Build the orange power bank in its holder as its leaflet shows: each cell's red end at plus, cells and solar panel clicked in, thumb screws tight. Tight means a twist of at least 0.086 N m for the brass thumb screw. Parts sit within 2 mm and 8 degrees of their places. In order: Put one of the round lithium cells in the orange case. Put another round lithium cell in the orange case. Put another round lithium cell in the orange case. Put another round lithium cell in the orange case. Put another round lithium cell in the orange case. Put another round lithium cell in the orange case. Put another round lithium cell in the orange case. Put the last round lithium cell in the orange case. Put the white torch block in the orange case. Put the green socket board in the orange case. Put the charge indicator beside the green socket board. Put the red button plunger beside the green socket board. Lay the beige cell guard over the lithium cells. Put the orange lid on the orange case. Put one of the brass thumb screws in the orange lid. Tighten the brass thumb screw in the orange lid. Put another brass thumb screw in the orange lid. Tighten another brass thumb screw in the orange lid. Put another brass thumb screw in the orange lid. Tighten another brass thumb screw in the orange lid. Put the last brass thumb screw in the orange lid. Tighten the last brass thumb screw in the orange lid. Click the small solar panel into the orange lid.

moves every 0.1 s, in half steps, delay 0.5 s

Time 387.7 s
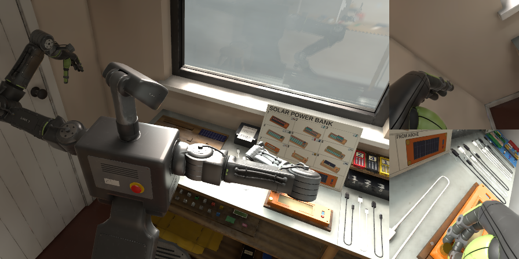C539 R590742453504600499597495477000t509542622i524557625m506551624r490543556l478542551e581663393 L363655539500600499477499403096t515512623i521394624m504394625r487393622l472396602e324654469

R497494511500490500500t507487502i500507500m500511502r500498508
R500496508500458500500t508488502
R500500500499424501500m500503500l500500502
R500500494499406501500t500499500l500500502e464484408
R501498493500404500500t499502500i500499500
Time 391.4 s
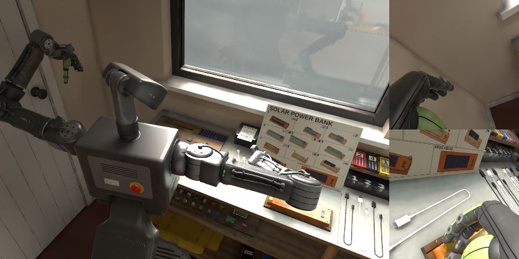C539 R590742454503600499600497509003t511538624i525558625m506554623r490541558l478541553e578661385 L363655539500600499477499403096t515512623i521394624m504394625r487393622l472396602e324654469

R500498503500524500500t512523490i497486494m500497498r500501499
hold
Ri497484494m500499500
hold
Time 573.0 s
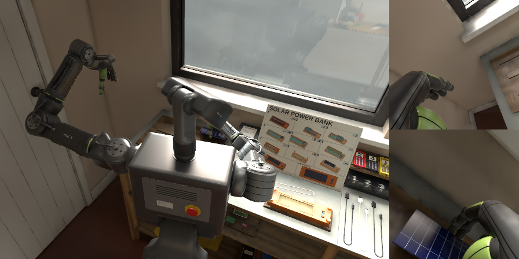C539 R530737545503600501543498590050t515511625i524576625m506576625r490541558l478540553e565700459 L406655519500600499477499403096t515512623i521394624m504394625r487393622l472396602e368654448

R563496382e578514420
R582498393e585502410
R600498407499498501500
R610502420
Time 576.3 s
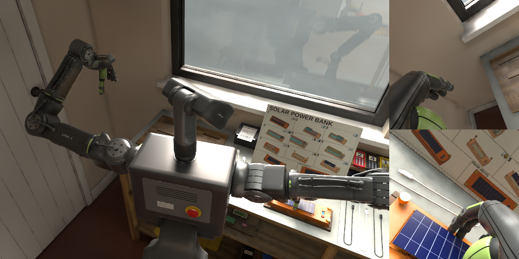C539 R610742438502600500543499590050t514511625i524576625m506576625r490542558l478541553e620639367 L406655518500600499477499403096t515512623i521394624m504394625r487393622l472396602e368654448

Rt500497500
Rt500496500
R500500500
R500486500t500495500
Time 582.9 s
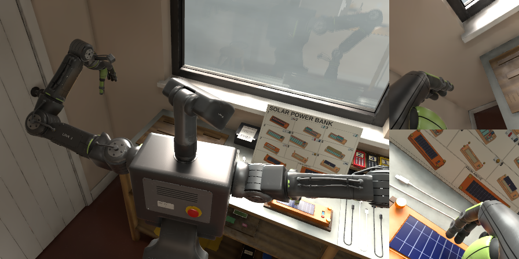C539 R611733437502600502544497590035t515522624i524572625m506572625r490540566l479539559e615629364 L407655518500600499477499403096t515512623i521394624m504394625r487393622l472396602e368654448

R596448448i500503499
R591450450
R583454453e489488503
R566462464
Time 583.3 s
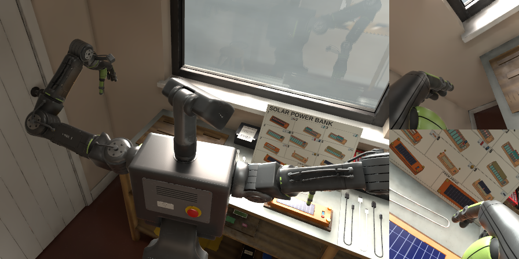C539 R623718430503600502544497590096t515489623i524603625m506605626r490540566l479539560e601612360 L406655518500600499477499403096t515512623i521394624m504394625r487393622l472396602e368654448

R544474476
R524486487
hold
hold
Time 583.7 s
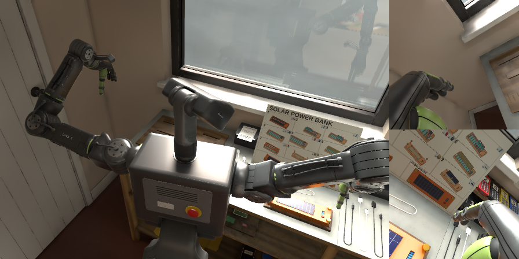C539 R644707419502600502544497590096t515488623i524605625m506606626r490540566l479539560e595606360 L406655518500600499477499403096t515512623i521394624m504394625r487393622l472396602e368654448

hold
hold
hold
R500500503
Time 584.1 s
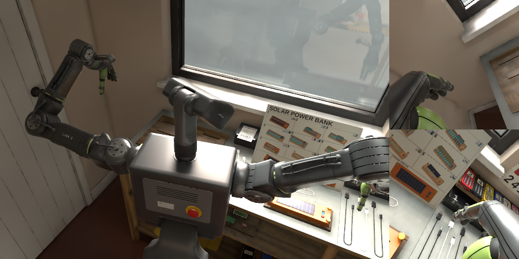C539 R652702414502600502544497590096t515488623i524606624m506606626r490540566l479539560e595606361 L406655518500600499477499403096t515512623i521394624m504394625r487393622l472396602e368654448

hold
hold
hold
hold
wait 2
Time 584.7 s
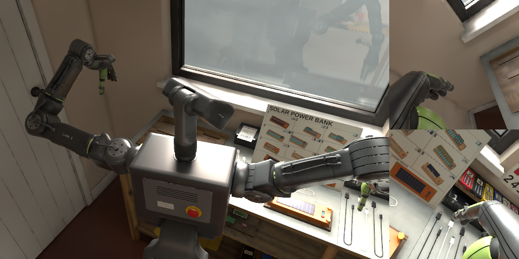C539 R652702415502600502544497590096t515488623i524606624m506606626r490540566l479539560e596606361 L406655518500600499477499403096t515512623i521394624m504394625r487393622l472396602e368654448

hold
hold
hold
hold
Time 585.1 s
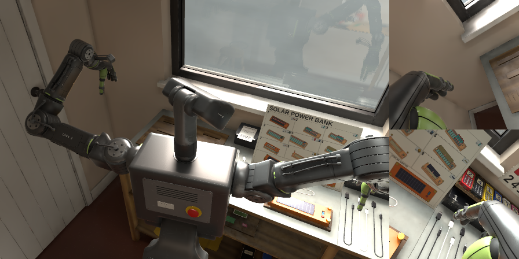C539 R652702415502600502544497590096t515488623i524606624m506606626r490540566l479539560e596606361 L406655518500600499477499403096t515512623i521394624m504394625r487393622l472396602e368654448

hold
hold
hold
hold
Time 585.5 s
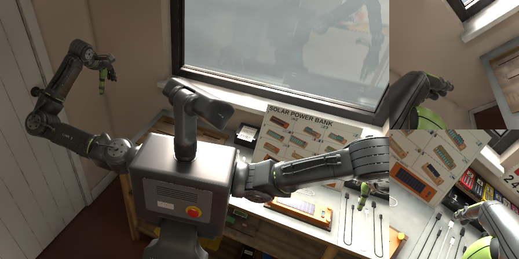C539 R652702415502600502544497590096t515488623i524606624m506606626r490540566l479539560e596606361 L406655518500600499477499403096t515512623i521394624m504394625r487393622l472396602e368654448

done
